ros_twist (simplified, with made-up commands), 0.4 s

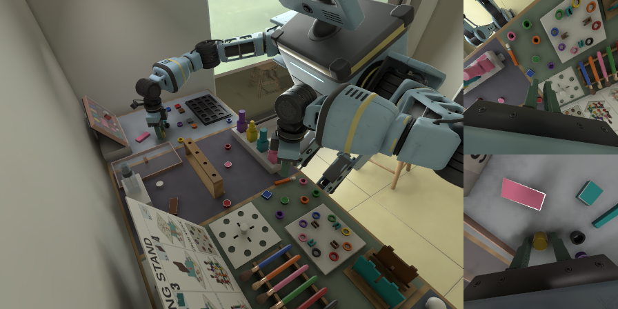R 658 -293 19, 0 1 -100, -42 -91 -1, 40. L 410 243 172, 0 0 -100, 64 77 0, 12. Base. Camera 728 602 666, -30 -67 -68, -90 43 -3

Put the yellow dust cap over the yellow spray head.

right_twist: {linear: {x: 0.000, y: 0.000, z: 0.000}, angular: {x: 0.00, y: 0.00, z: 0.00}}
right_gripper: {position: 0.023}
left_twist: {linear: {x: 0.000, y: 0.000, z: 0.000}, angular: {x: 0.00, y: 0.00, z: 0.00}}
left_gripper: {position: 0.012}
cmd_vel: {linear: {x: 0.000, y: 0.000}, angular: {z: 0.000}}
